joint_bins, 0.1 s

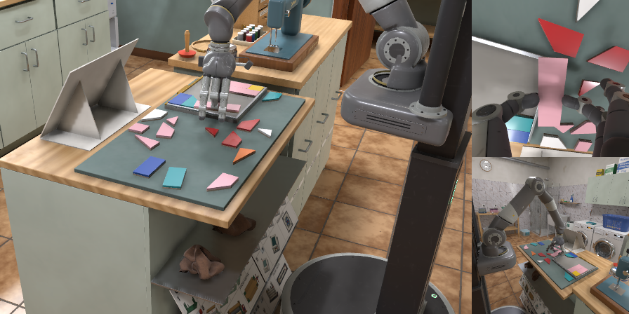R joints 0 35 11 108 -17 45 -109, 572 91 67, -2 5 -100, -35 94 6, 38, tips 0 -31 158, 30 100 173, 0 30 160, -30 100 173. Torso joints 780. Base. Camera -215 1496 756, 40 -78 -48, -88 -48 5

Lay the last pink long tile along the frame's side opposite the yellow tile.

130 130 125 126 130 127 135 39 128 128 128 128 128 128 128 128 128 128 128 128 128 128 128 128
